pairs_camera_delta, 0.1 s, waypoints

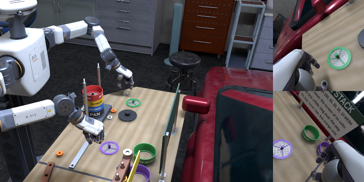R -171 207 1107, -3 85 53, 100 -1 7, 11, tips 15 28 125, 15 66 125, 6 43 74, -10 40 66, -21 39 60. L -65 -24 1636, -2 85 53, -100 -6 7, 31, tips 15 -15 125, 15 -78 126, 7 -43 74, -10 -40 66, -21 -39 60. Base. Camera 917, 3 -85 -53

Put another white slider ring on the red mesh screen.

R: position x=+1 y=+0 z=+0 rotation rx=-0.2 ry=+0.2 rz=+0.0 grip=+1 thumb thumb_x=+0 thumb_y=+0 thumb_z=+0 index index_x=+1 index_y=+0 index_z=+0 middle middle_x=+0 middle_y=+0 middle_z=+0 ring ring_x=+0 ring_y=-1 ring_z=-1 little little_x=+0 little_y=+0 little_z=+0 | L: position x=-1 y=+13 z=+35 rotation rx=-0.1 ry=+0.2 rz=+0.6 grip=+1 thumb thumb_x=+0 thumb_y=+0 thumb_z=+0 index index_x=+0 index_y=+0 index_z=+0 middle middle_x=+0 middle_y=+0 middle_z=+0 ring ring_x=+0 ring_y=+0 ring_z=+0 little little_x=+0 little_y=+0 little_z=+0 | base forward=+0 left=-1 turn_left=+0.0
